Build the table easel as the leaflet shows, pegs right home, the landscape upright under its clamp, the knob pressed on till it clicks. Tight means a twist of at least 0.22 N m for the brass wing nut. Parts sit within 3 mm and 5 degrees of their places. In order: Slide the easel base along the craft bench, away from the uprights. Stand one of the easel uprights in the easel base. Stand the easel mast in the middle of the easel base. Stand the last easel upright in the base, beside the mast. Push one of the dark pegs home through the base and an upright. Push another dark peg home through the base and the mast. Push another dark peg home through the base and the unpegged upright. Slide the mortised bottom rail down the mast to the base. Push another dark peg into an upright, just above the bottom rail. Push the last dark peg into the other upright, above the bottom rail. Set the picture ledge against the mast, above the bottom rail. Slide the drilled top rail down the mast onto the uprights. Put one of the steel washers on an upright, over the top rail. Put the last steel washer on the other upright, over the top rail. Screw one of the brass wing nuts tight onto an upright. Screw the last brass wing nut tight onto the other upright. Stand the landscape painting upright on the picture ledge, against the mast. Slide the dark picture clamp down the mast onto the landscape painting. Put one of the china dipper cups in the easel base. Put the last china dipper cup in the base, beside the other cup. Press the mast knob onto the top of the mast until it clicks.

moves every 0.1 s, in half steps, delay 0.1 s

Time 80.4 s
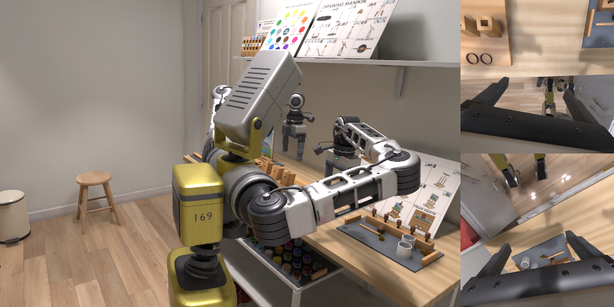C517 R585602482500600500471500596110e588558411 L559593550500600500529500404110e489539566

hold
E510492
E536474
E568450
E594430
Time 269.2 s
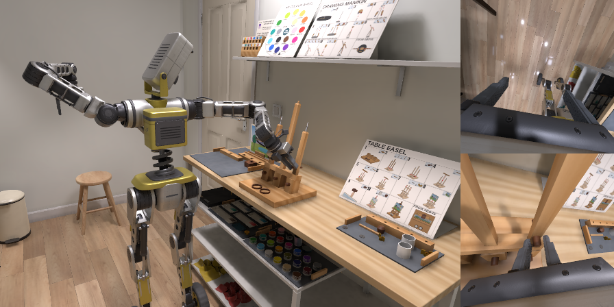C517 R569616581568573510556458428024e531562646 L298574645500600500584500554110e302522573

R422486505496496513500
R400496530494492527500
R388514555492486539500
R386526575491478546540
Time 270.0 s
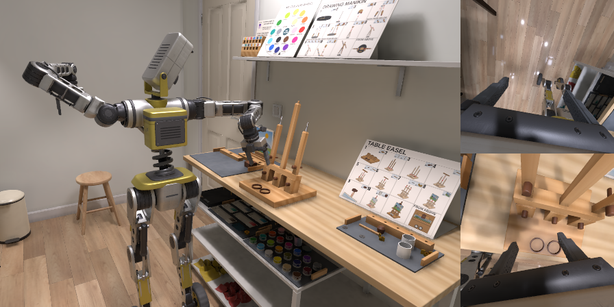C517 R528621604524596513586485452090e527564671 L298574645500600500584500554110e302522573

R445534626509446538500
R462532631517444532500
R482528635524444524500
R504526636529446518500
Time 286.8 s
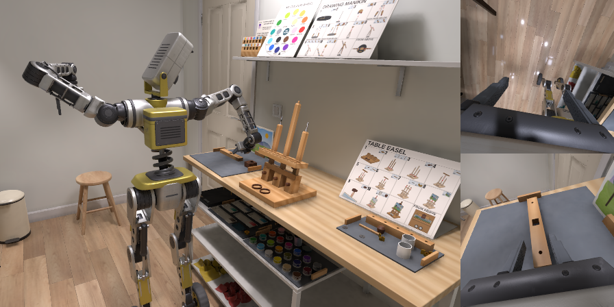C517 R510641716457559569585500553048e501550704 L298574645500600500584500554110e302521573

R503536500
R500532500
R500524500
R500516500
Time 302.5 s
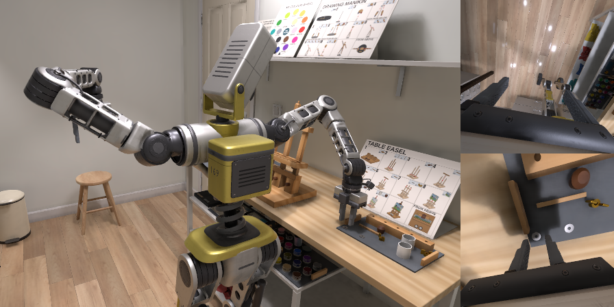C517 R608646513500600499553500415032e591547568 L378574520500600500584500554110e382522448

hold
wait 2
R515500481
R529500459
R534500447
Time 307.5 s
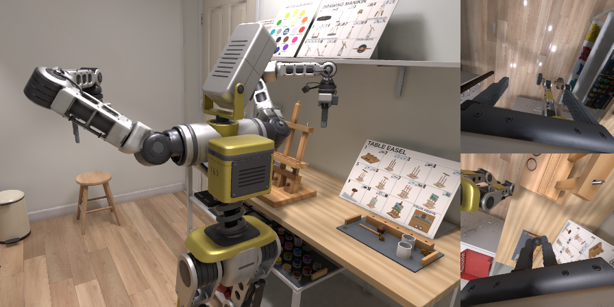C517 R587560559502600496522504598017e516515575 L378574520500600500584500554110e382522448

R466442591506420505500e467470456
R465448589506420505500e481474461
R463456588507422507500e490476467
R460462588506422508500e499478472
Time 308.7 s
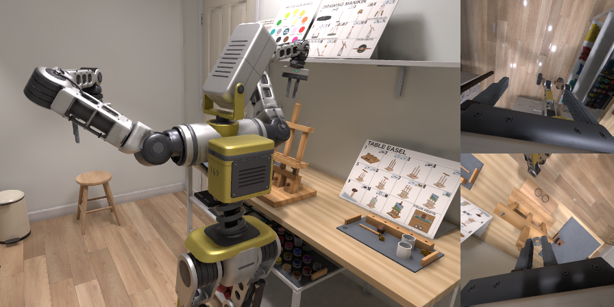C517 R562543611486599497401486498017e519505565 L377574520500600500584500554110e382522448

R477540555502422510500e534510525
R483552555502426510500e531520531
R489570557500452508500e523530540
R493578556502478504500e513536542
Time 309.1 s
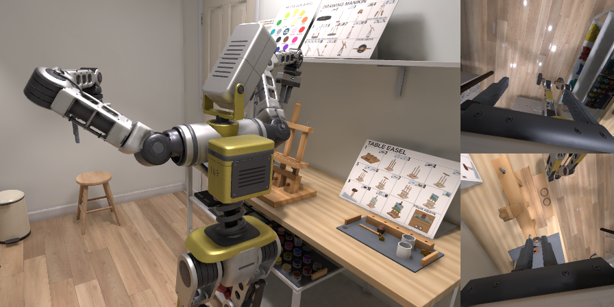C517 R558554624482598489416479451017e526510572 L378574520500600500584500554110e382522448

R498570541501492501500e504530531
R500552524
R499526510
R500508503
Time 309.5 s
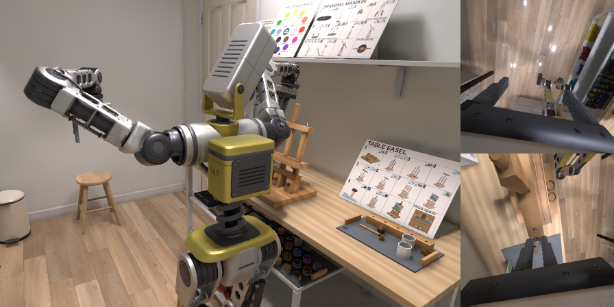C517 R558566630482598489418478447017e526515577 L378574520500600500584500554110e382521448

hold
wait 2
R503500497
R504498493
R505496491
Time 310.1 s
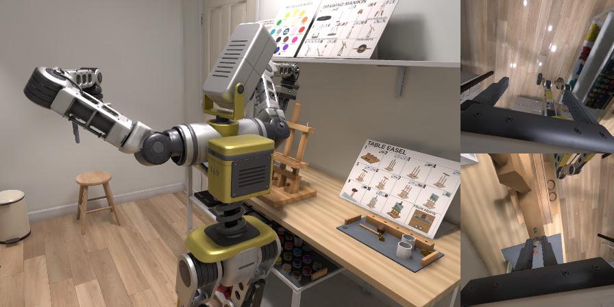C517 R558566630482598489418479448017e526515577 L378574520500600500584500554110e382522448

R507496490499502499500
R507498490
R505498491497500500500
R505498491
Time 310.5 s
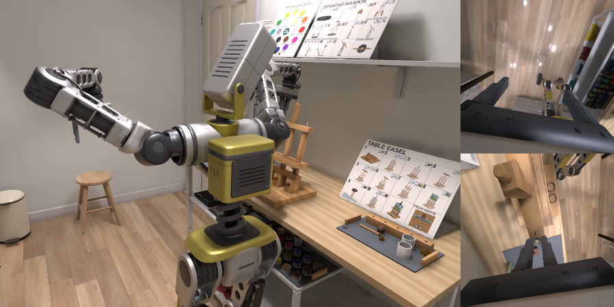C517 R559565627482598488417479448017e526514576 L378574520500600500584500554110e382522448

R504502493
R503506494
R500508497
R499510499
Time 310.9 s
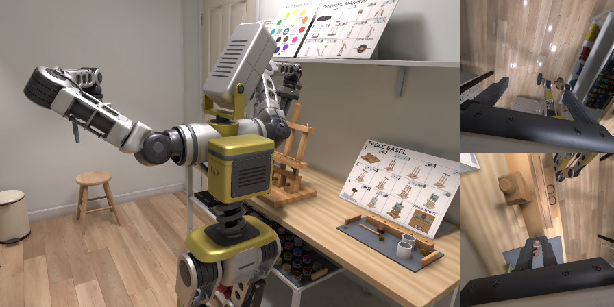C517 R560566626482598488417478448017e525514576 L378574520500600500584500554110e382522448

R497510500
R499510499
R497512497
R497512497
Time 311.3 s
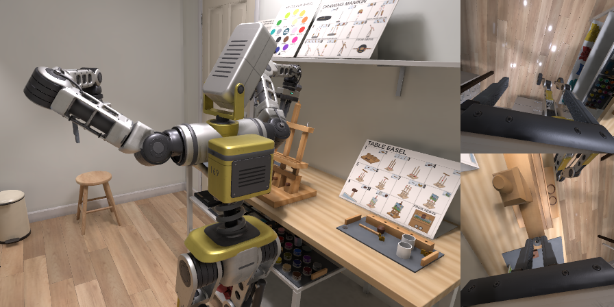C517 R560568626482598487417478448017e524514576 L378574520500600500584500554110e382521448

R499510499
R499510499
R499512499
R499510499
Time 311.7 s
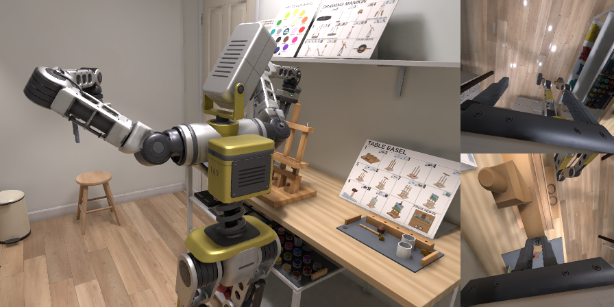C517 R559570625482598487417478448017e523515576 L378574520500600500584500554110e382522448

hold
hold
R499502501500500500510
hold
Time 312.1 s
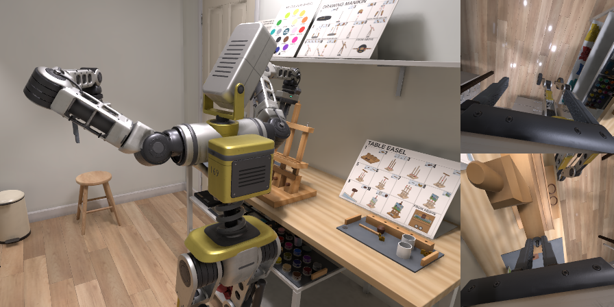C517 R559571625482598488417478448017e523515576 L378574520500600500584500554110e382521448

hold
hold
R500496500
R503482503
R506460505503504500500e514488491
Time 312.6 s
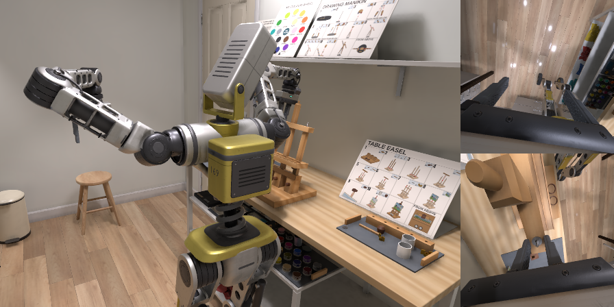C517 R559570625482598488417478448027e524515576 L378574520500600500584500554110e382522448

R505436510511514499500e512476478
R508424512524528497504e501466466
R513428512537542498500
R524436509545550501500
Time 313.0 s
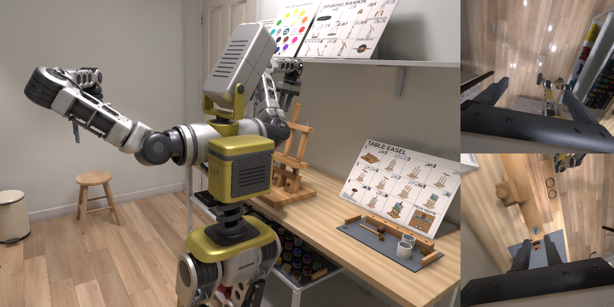C517 R561556628483598503410485459031e524508569 L378574520500600500584500554110e382522448

R543446501547554502500
R565458488545554503500
R587472473544552502500e493470451
R599490460541550499500e502474456
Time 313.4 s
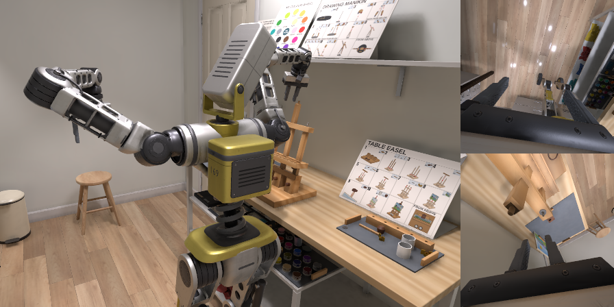C517 R572546627490590543400492495031e520501559 L377574520500600500584500554110e382522448

R602510447534546498500e507480469
R598528440524540497500e516486479
R590544436514534496500e520492493
R583556432508528494500e521504516
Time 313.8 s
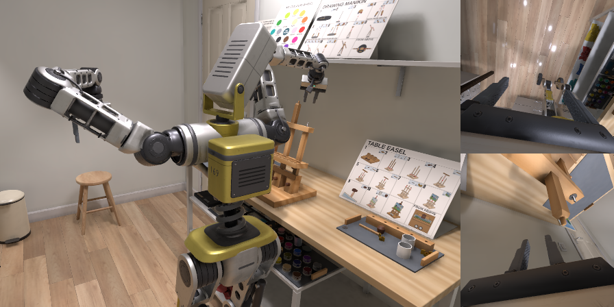C517 R594549615509577563404490525031e523498554 L378574520500600500584500554110e382522448

R576564428503524494500
R566572427498522496500
R557578425494518495500e534512528
R546576428491516495500e533518532
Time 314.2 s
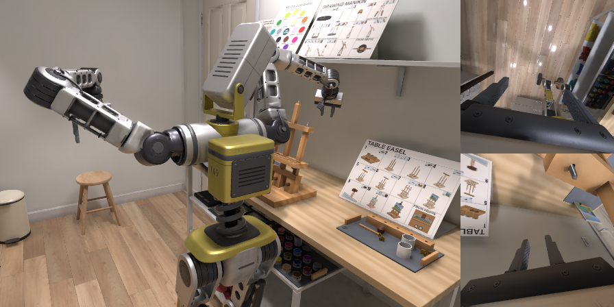C517 R610564599523576561410493542031e530499558 L378574520500600500584500554110e382522448

R533566440490512496500
R521548457493508499500
R509524478
hold
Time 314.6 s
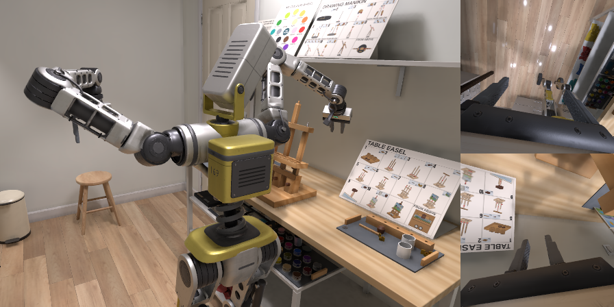C517 R616577587529579555413497549031e536500561 L378574520500600500584500554110e382522448

hold
hold
hold
hold
R500500503
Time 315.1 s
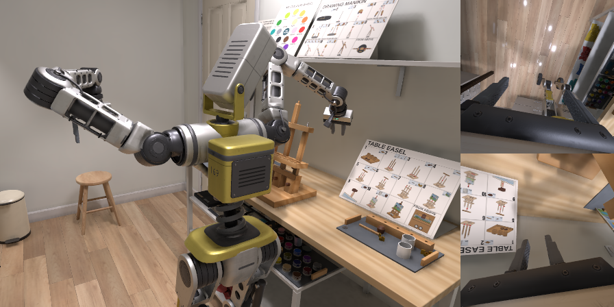C517 R616577587529579555413497549031e536500561 L378574520500600500584500554110e382522448

hold
hold
hold
B493500499
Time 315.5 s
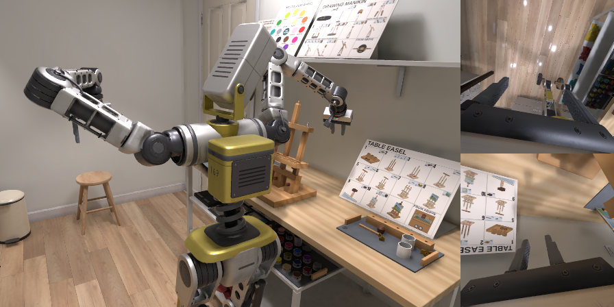C517 R616577587529579555413498549031e536501561 L378574520500600500584500554110e382522448

B479500498
R501500496500500500500 B467500497
R504498493 B463500497
B471500497
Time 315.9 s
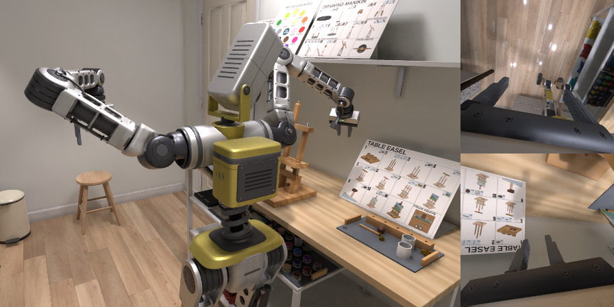C517 R624577576529579554413498550031e543501550 L385574510500600500585500553110e388522438

B487500498
hold
hold
hold
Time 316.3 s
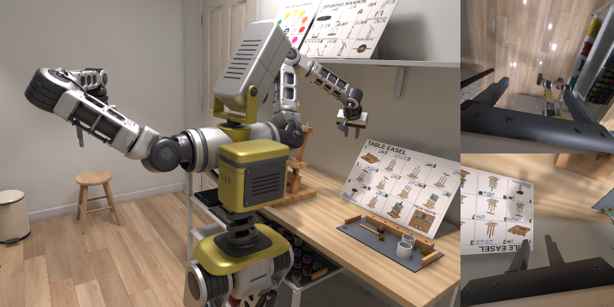C517 R625577573529579554413498550031e545501547 L386574508500600500585500553110e389522436

hold
hold
hold
R507528477494502500500
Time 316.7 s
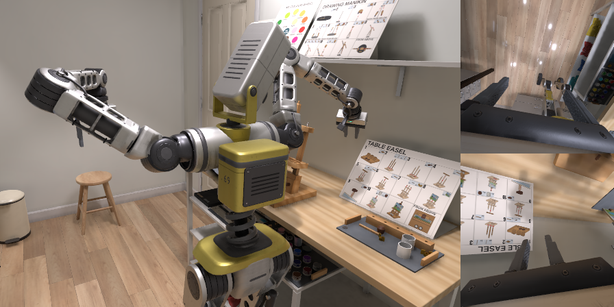C517 R625577573529579554414498550031e545501548 L386574508500600500585500553110e389522436

R514558451490504499500
R513580434484504500500e546522527
R510590426480504501500e552534538
R504596420479502503500
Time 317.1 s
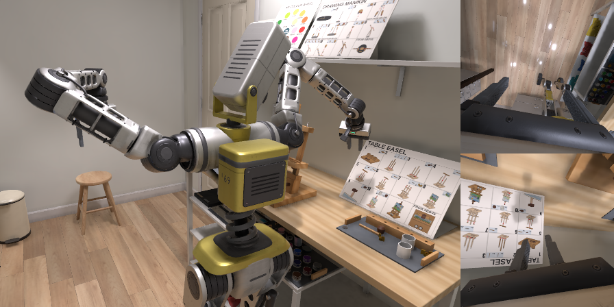C517 R628593560531584544415503552031e554505553 L386574508500600500585500553110e389522436

R497596419478498504500
R488596420475496504500
R478596422474492509500
R470594422472490510500
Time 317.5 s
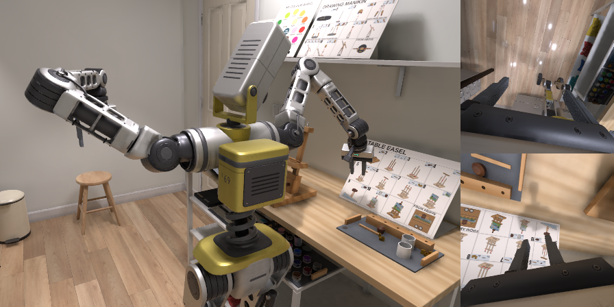C517 R625614542525592529413509548031e569513556 L386574508500600500585500553110e389522436

R464590420474486511500
R456588420474484514500
R451584422473482516500
R450576429474480517500e555554498
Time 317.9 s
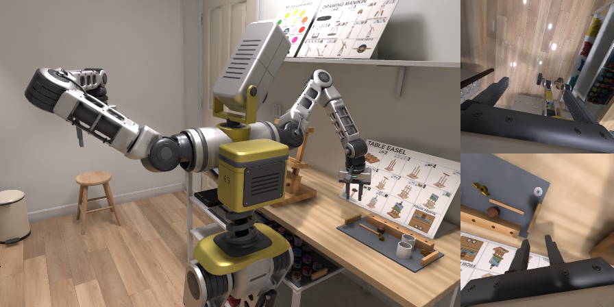C517 R616634525513598512407508536031e583525558 L386574508500600500585500553110e389522436

R452566439478480518500e549550493
R463552454484484515500
R474538469489488512500
R486520485
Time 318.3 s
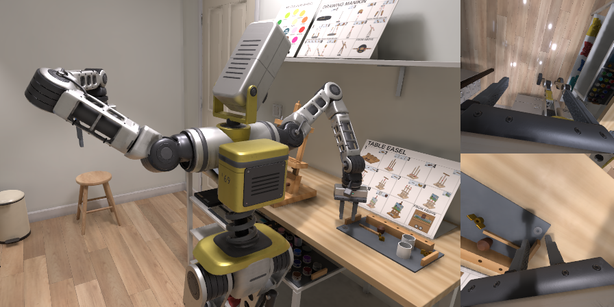C517 R608646514501600501403500523031e592535557 L386574508500600500585500553110e389522436

R496506496499498501500
hold
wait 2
R503502500
R506508500
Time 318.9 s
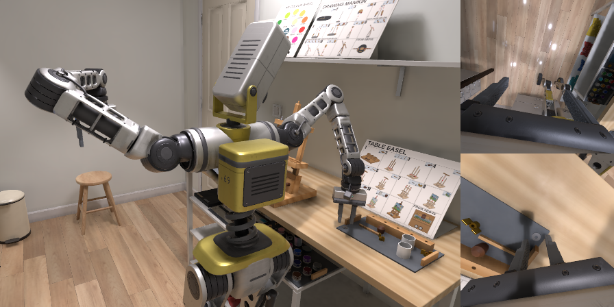C517 R607646514500600500402500522031e593535557 L386574508500600500585500553110e389522436

R504514501
R501516501
R500516500
R500516500
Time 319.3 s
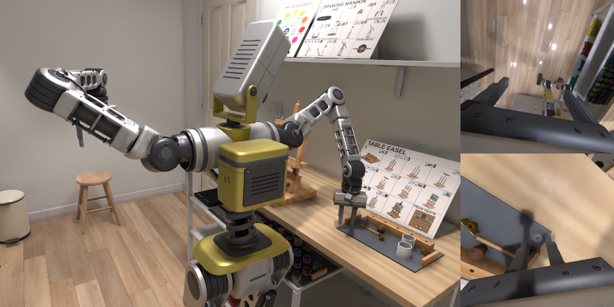C517 R608649514500600500402500522031e595538556 L386574508500600500585500553110e389522436

R500516500
R500512500
R500506500e500508503
Re498506506
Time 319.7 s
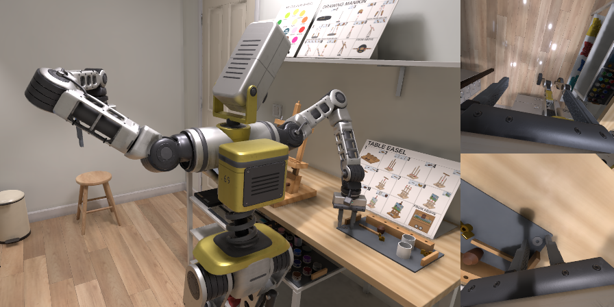C517 R608652514500600500402500522031e596540556 L386574508500600500585500553110e389522436

hold
hold
hold
R500506500499502499468
hold
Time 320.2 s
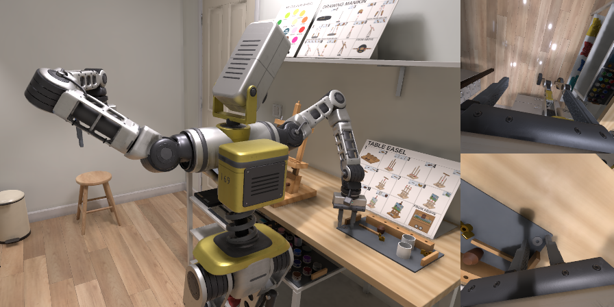C517 R608652514500600500402500522031e595540557 L386574508500600500585500553110e389522436

hold
hold
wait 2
R501490501
R500466503
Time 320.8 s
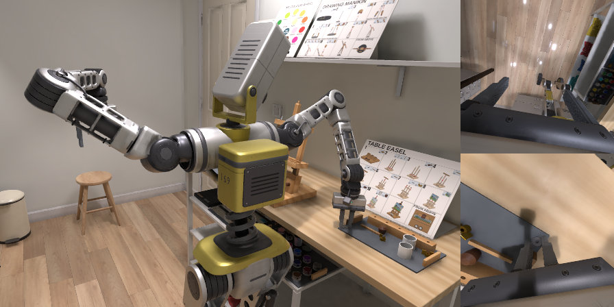C517 R608652514500600500403500523019e595539557 L386574508500600500585500553110e389522436

R492432512
R482406527
R474394541
R468390554501498501500
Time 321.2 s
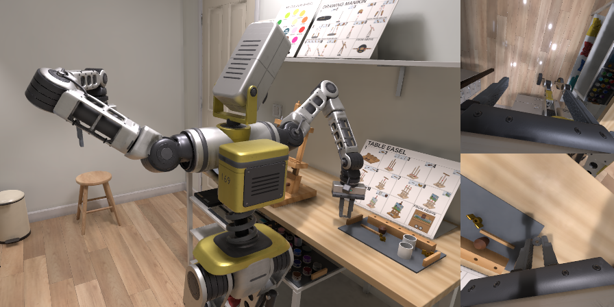C517 R606636518501600499403501523019e578524561 L386574508500600500585500553110e389522436

R464390562500494503500
R461394565499490507500
R460398569496486510500
R462398573496484510500
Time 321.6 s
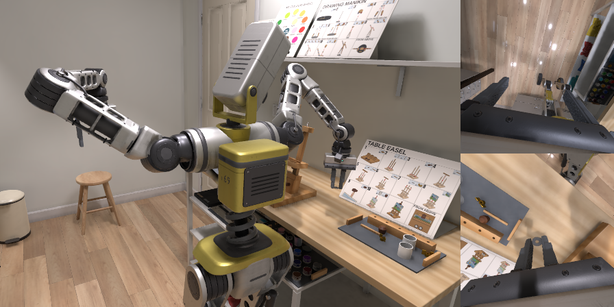C517 R598612532498600499402499517019e545516565 L386574508500600500585500553110e389522436

R462400576496480510500
R464402580496478510500
R468406584498476511500
R468410590498474511500
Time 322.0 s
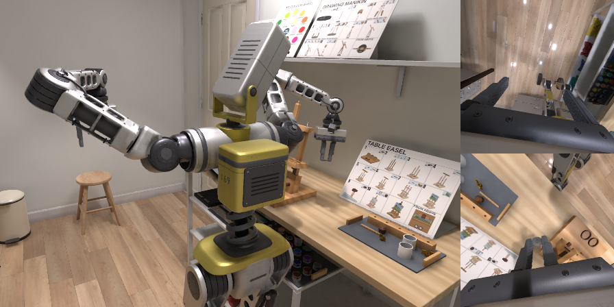C517 R590590549493600495400493502019e524516561 L386574508500600500585500553110e389522436

R470414594498472511500
R472418598499468513500
R478426603501464511500
R482436607502462513500
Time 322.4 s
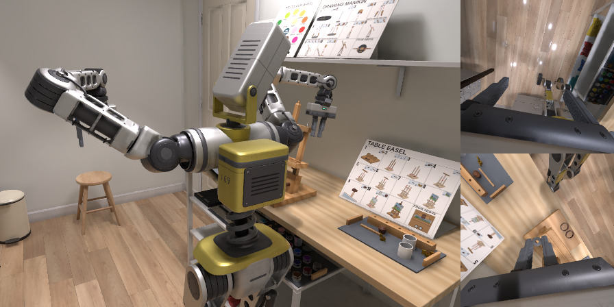C517 R584572569486599491403484480019e521514559 L386574508500600500585500553110e389522436

R488454601503464511500
R493474590505464510500e540494509
R494498570505470507500
R497514548504478504500
